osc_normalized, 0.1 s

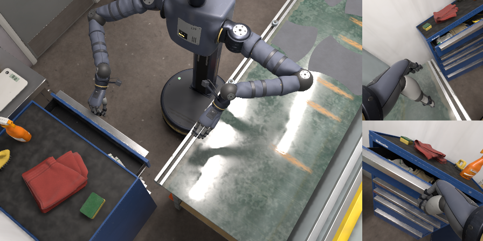R 603 -215 108, 24 24 -94, 97 0 25, 0, tips 15 41 124, 22 51 126, 5 48 123, -13 51 122, -28 52 109. L 451 262 242, 7 -18 -98, -99 7 -8, 96, tips 15 9 124, 21 -102 125, 4 -103 125, -12 -104 122, -27 -101 104. Base. Camera 945 479 1581, -32 -21 -92, -52 86 -2

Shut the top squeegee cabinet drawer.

[0.056, -0.006, 0.003, 0.000, 0.000, 0.000, 1.00, 0.000, 0.000, 0.000, 0.000, 0.000, 0.000, 0.000, 0.000, 0.000, 0.000, 0.000, 0.000, 0.000, 0.000, 0.000, 0.000, 0.000, 0.000, 0.000, 0.000, 0.000, -1.00, 0.000, 0.000, 0.000, 0.000, 0.000, 0.000, 0.000, 0.000, 0.000, 0.000, 0.000, 0.000, 0.000, 0.000, 0.000, 0.000, 0.000, 0.000]
